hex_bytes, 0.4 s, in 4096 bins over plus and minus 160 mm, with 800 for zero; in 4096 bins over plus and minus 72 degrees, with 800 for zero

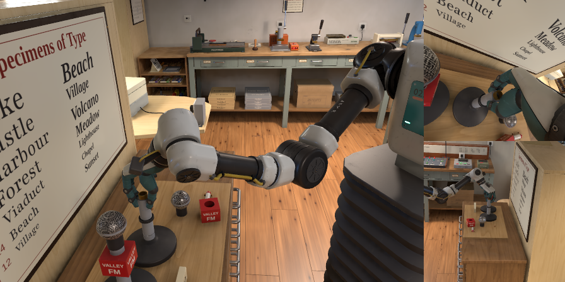R -170 443 583, -1 100 2, -86 -2 50, 16, tips 14 31 124, 24 60 125, 6 64 125, -10 43 56, -22 42 51. Base. Camera 597, -1 45 89, 100 3 0

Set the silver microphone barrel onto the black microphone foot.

7FD7FF80A7F77FA82FFC2800800800800800800800800800800800800800800800800800800
